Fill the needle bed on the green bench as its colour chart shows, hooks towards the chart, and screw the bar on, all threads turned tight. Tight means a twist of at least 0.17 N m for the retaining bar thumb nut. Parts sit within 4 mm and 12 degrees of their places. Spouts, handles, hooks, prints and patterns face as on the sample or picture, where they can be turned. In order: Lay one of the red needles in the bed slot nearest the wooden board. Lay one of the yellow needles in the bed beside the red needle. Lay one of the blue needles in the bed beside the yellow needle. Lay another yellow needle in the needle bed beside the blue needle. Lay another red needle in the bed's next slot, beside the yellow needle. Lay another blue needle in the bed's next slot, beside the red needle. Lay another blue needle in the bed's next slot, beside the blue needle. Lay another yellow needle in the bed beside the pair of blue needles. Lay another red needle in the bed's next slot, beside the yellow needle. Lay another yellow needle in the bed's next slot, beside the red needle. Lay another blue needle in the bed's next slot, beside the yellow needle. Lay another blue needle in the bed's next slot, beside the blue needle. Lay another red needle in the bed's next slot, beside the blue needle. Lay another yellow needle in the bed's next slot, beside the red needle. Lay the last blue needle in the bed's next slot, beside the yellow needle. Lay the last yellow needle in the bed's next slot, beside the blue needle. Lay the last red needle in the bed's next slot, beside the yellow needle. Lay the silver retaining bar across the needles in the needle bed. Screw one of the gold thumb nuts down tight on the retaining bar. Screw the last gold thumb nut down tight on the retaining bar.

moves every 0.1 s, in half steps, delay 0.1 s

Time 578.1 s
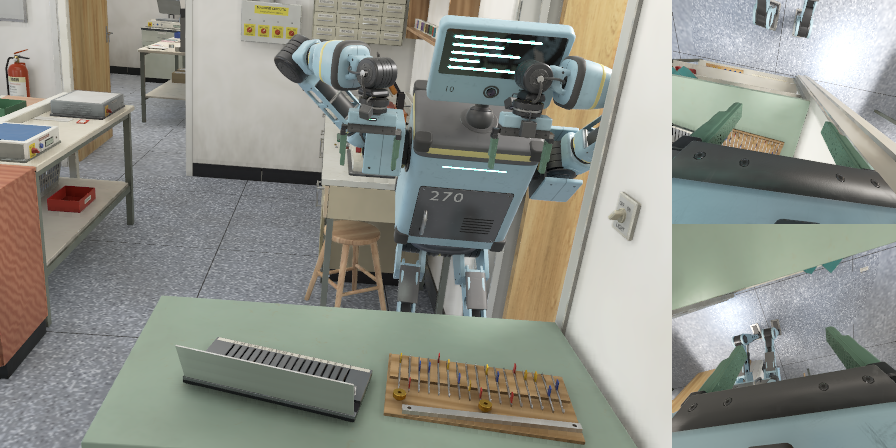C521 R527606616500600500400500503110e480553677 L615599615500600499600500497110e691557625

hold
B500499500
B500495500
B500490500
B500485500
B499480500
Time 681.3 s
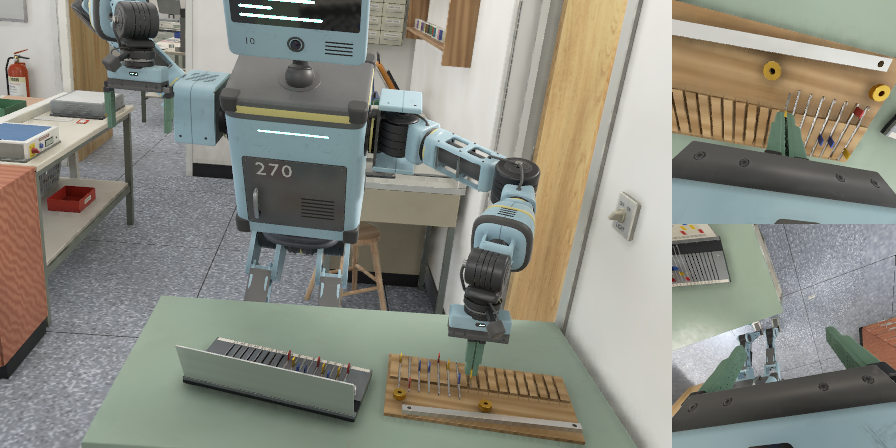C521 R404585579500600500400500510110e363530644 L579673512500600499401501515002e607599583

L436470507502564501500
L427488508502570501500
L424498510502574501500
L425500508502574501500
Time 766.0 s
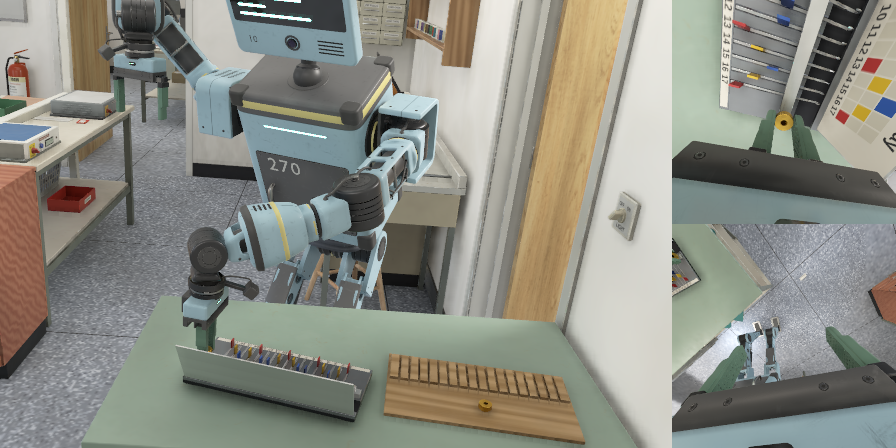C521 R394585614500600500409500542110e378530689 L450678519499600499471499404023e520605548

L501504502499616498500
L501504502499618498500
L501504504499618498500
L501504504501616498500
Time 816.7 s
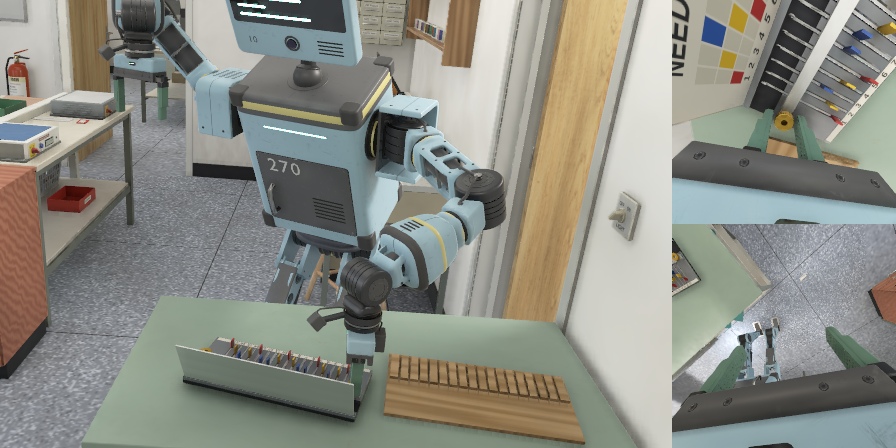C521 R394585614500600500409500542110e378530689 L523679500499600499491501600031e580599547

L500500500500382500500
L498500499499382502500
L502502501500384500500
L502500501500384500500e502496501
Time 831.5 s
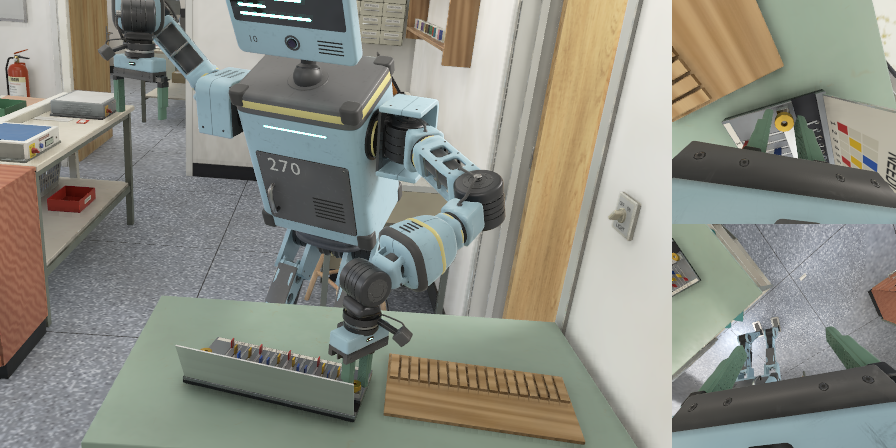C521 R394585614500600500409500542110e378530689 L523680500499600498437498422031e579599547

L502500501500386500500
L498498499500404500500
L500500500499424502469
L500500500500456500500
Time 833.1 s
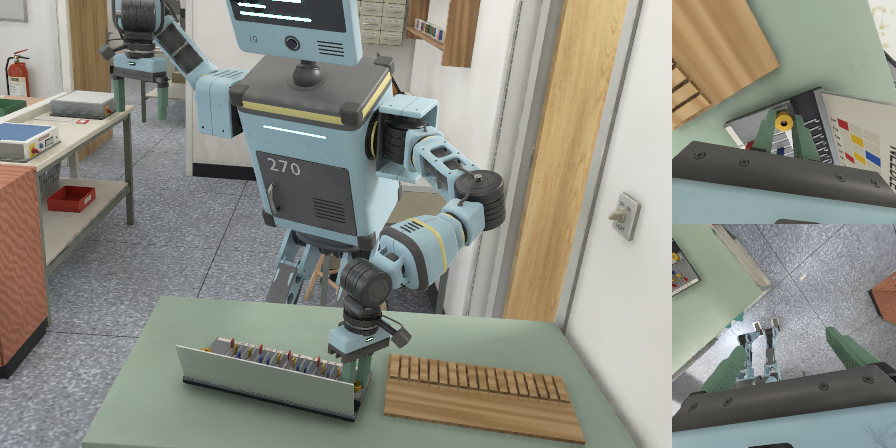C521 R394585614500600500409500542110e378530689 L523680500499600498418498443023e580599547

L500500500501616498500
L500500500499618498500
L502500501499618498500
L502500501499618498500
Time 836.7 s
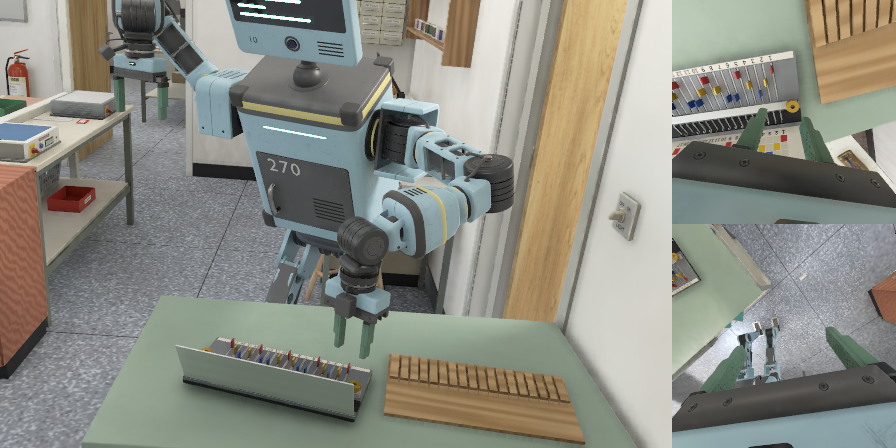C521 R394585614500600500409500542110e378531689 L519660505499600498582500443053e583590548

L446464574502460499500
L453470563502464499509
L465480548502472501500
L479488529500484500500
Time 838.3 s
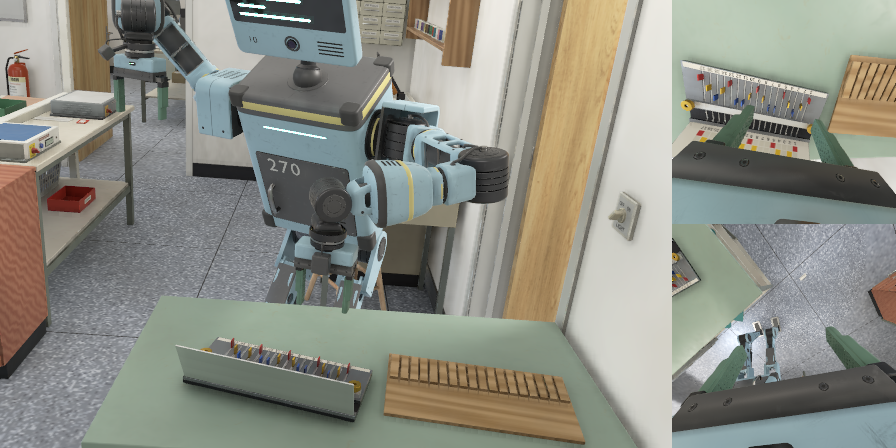C521 R394585614500600500409500542110e378531689 L505651523500600500597500474080e579586546

done
